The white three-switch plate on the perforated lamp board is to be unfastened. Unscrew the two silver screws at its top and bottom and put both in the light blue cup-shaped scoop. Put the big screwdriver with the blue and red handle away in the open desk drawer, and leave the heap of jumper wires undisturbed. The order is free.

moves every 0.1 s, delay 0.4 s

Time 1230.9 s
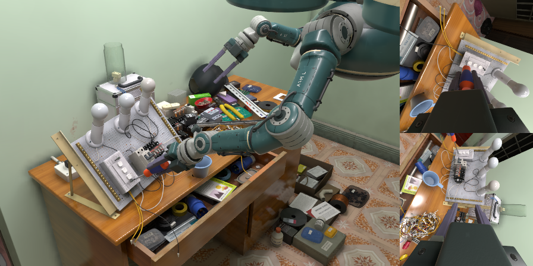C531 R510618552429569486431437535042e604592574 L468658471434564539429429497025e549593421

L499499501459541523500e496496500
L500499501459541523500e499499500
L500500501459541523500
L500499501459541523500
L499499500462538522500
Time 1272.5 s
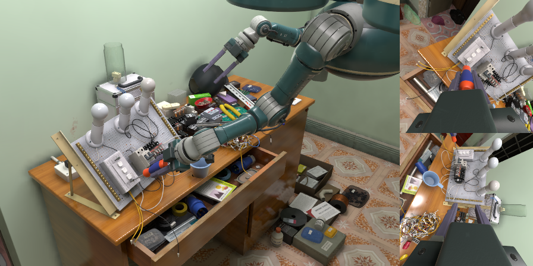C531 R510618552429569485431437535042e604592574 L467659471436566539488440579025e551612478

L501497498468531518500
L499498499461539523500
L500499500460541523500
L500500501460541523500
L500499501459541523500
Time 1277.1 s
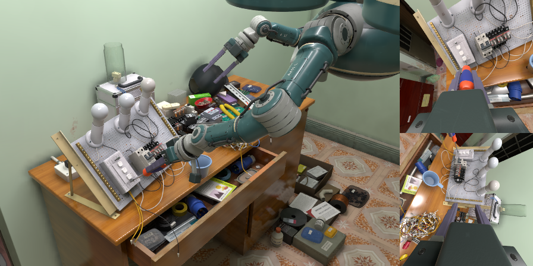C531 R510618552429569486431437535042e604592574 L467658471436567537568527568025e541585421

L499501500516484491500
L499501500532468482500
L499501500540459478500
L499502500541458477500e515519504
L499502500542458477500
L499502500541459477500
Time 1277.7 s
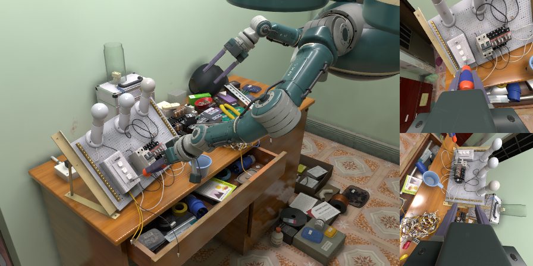C531 R510618552429569485431437535042e604592574 L467658471436567538564519574025e541586421

L499502500542458477500
L500502501542458477500
L500502501542458477500
L500501501542459477500
L499501501541459477500
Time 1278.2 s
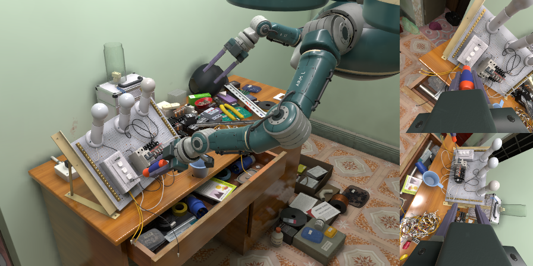C531 R510618552429569485431437535042e604592574 L467658471436566539492444582025e549594423

L500501502541459477500
L500501502542458477500e513522534
L500501502542458478500
L499500502541459477500
L499500502541459477500
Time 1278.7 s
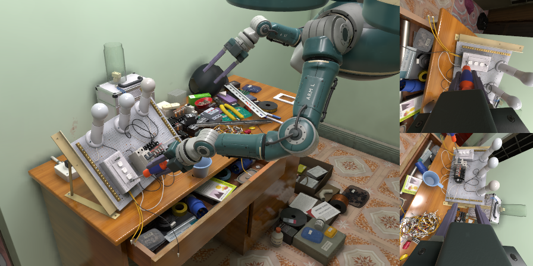C531 R510618552429569486431437535042e604592574 L467659471434565539429429499025e558607432

L499500502541459477500
L499500502541458478500
L499500502541458477500e496505537
L498500501541459477500
L498500501541459477500
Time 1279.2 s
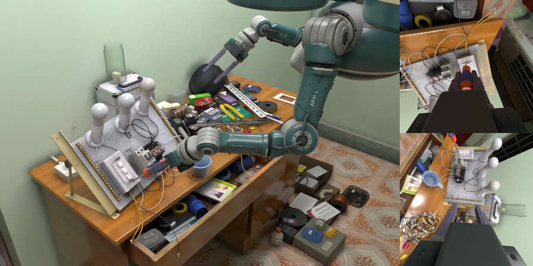C531 R510618552429569486431437535042e604592574 L467659471434565537446493416025e563615448

L498500501541458478500
L498500501541458478500
L498500501541459477500
L498500500541459477500e491496510
L498500500541459477500e496499499
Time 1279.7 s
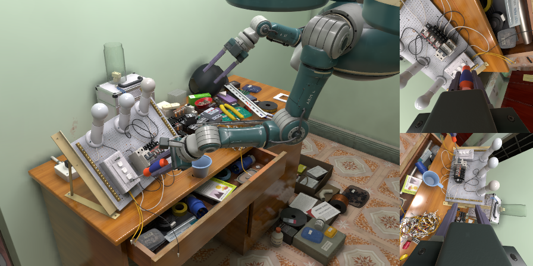C531 R510618552429569486431437535042e604592574 L467658471434566536524563426025e560617465

L498501500541459477500e499500495
L498501500541459477500e498500496
L499501500540459477500e498500497
L499501500540460477500e497499499
L499501500541459477500e497499499
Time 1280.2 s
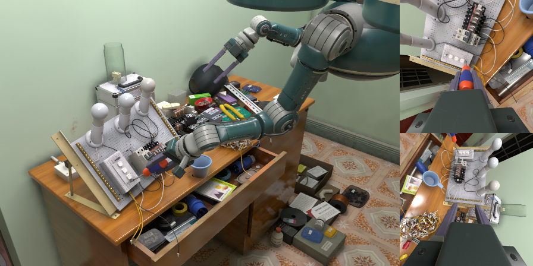C531 R510618552429569486431437535042e604592574 L467658471436567537576563519025e556615473

L499501500541459477500
L499502500541459477500
L499502500538462478500
L499501500524476486500
L499501501510491495500
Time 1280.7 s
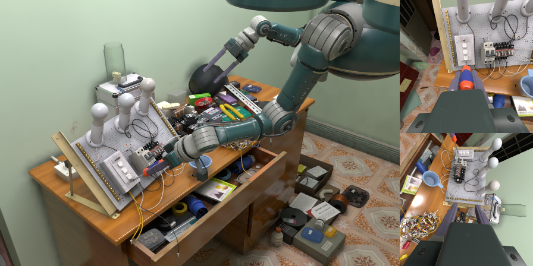C531 R510618552429569485431437535042e604592574 L467658471436567538544491589025e555615472

L499501501502498499500
L499501501
hold
L500500500
L502498499
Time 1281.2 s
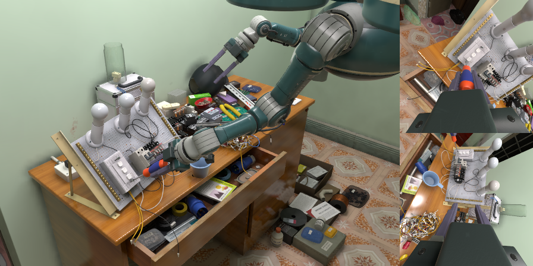C531 R510618552429569485431437535042e604592574 L467658471436566539488441580025e551612478

L504496498495506503500
L503496498480520511500
L500497499466534519500
L499499500460540523500
L500499500460541523500
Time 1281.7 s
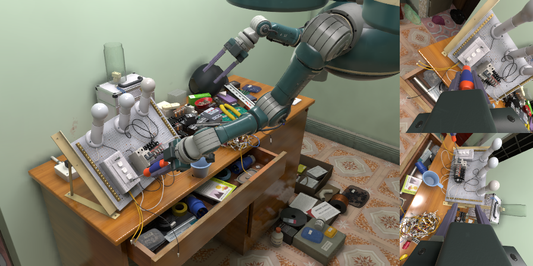C531 R510618552429569486431437535042e604592574 L468658471436566539488441580025e551612478

L501499500460540523500
L500499501460541523500
L500500501460541523500
L500500501459541523500
L501500501460541523500
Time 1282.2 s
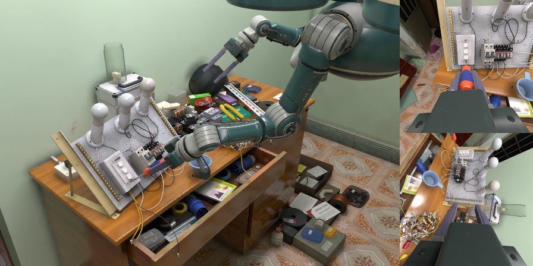C531 R510618552429569485431437535042e604592574 L468657470437567538553502585025e557616470

L501500501460541523500
L501500500460541524500
L501500500460541524500
L501500500459541523500
L500500499459541523500
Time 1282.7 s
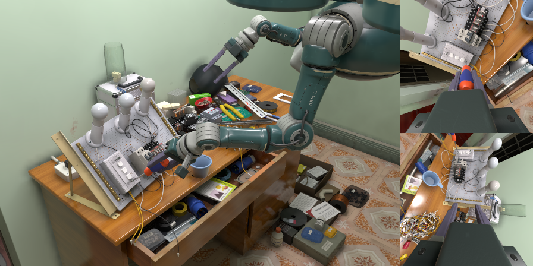C531 R510618552429569485431437535042e604592574 L468657471436567536574568505025e562617455

L500501499460541523500
L501501499460541523500
L501501499459541523500
L500500499460540523500e485476473
L500500499460540523500
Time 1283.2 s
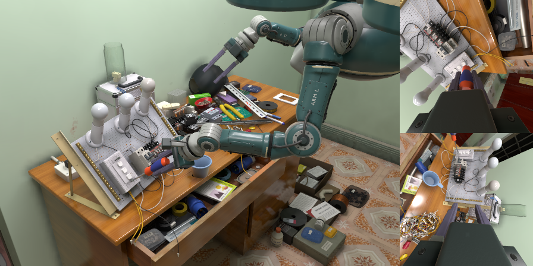C531 R510618552429569485431437535042e604592574 L468657471434566536513557419025e562612439

L500500499459541523500
L499500499459541522500
L499499499460540522500e484480490
L499499499460540522500e490488495
L500500499460540522500e494492497
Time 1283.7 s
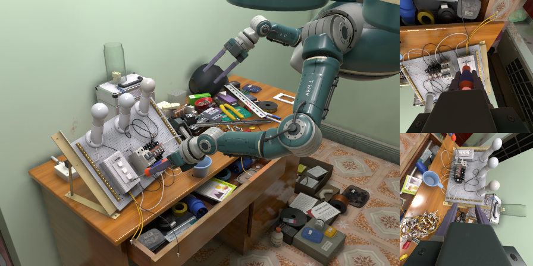C531 R510618552429569485431437535042e604592574 L469658470433564537439481423025e556601425

L499499499460540522500e495494498
L499499500459541523500e494493498
L499499500459541523500e494494499
L499499500459541523500e494494499
L499499500459541523500e497495499
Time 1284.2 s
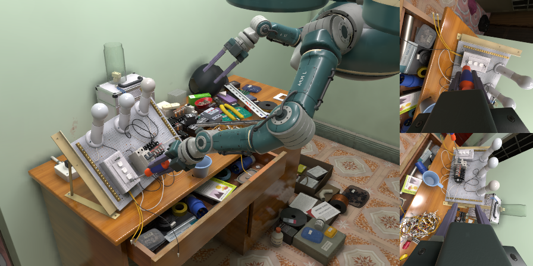C531 R510618552429569486431437535042e604592574 L468658470434565539434426512025e549592421

L499499501460541523500e497497500
L500499501460541522500e496496500
L500499501459540523500
L500499501459541523500
L500500501464536520500
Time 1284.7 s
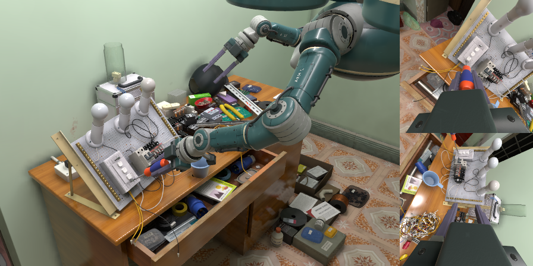C531 R510618552429569486431437535042e604592574 L468657470436566539503451587025e546589420

L498500501479521512500
L498501501
L499501501499501500500
hold
L500500500500500500500
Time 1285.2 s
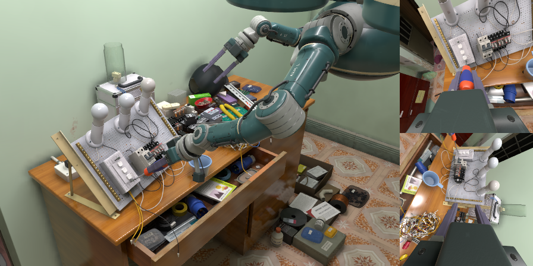C531 R510618552429569486431437535042e604592574 L468657471436567537567524570025e543585420

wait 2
L499501500
L498502501
L497502501
L498501501
hold
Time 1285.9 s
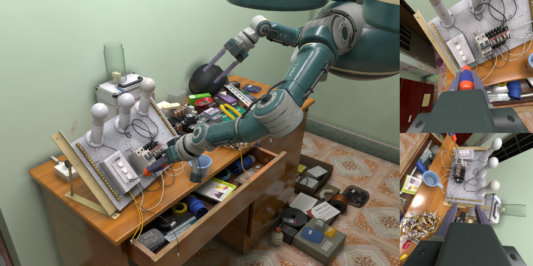C531 R510618552429569486431437535042e604592574 L468657471436567537568527568025e542585420

L499501501
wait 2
L499501500516484491500
L499501500532467482500e511513501
L499501500540459477500
L499501500541459477500
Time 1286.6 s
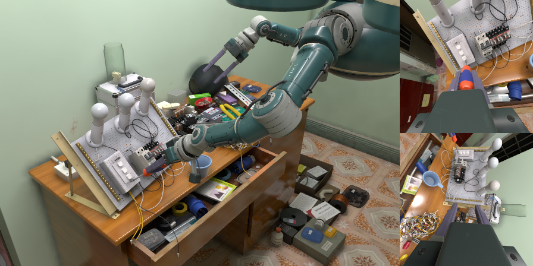C531 R510618552429569485431437535042e604592574 L467658471436567537568527568025e541586421

L499502500541459477500
L499502500542458477500
L500502501541458477500e521528513
L500502501541458477500
L500502501541459478500
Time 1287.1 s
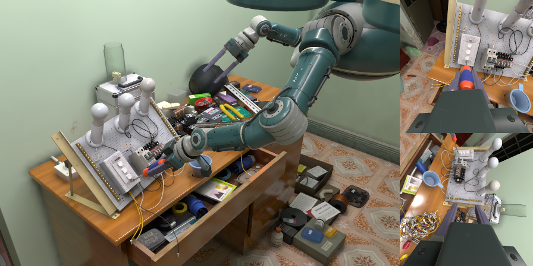C531 R510618552429569485431437535042e604592574 L467658471436567539525471592025e546591422

L500501501541459478500
L499501501541459477500
L499501502542458477500
L500501502542458477500
L500501502542458477500
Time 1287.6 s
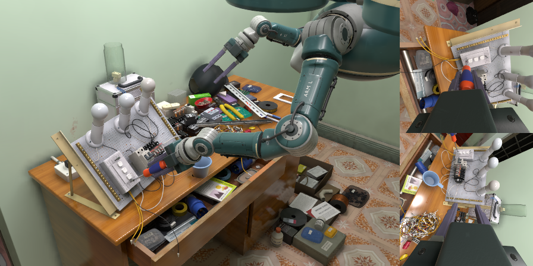C531 R510618552429569486431437535042e604592574 L467659471435565539447424538025e556603428

L499500502541459478500e505514536
L499500502540459478500
L499500502541459477500
L499500502541459478500
L498500502541459478500
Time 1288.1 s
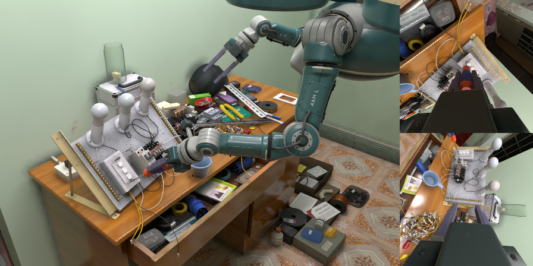C531 R510618552429569486431437535042e604592574 L468659471434565538429462441025e562613442

L498500501541459478500e491500534
L498499501541460478500
L498500501541459477500
L498500501540459477500
L498500501541459477500e489494518
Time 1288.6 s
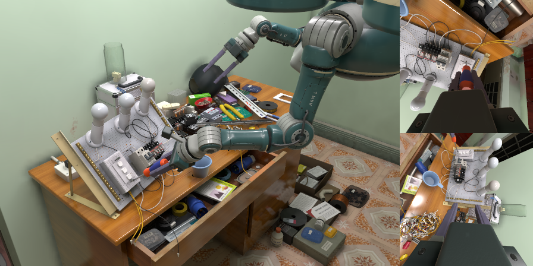C531 R510618552429569486431437535042e604592574 L468658471433566536491541409025e562617459

L498500500540459477500e493497506
L498500500541459477500e496499498
L498501500541459477500e497500496
L498501500541459477500e497500497
L499501500541459477500e498500497
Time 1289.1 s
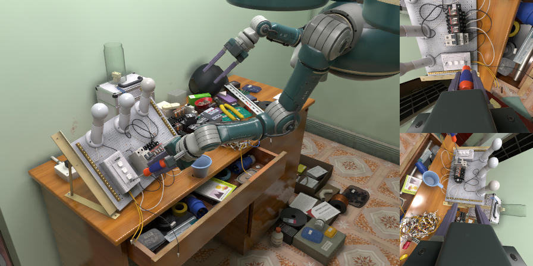C531 R510618552429569486431437535042e604592574 L467658471435567536564574478025e557615473

L499501500541459477500e498500496
L499501500541459477500e497499499
L499501499541460477500
L499501500541460477500
L499501500539462478500
